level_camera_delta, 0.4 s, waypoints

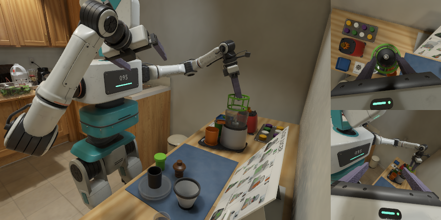R -69 48 655, 28 41 87, 94 -29 -17, 128. L 387 238 921, 32 94 -9, -23 -1 -97, 72. Base. Camera 531, 0 33 95, 100 -1 0

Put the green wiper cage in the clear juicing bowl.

R500500499 L503505503500500499504 B500500500
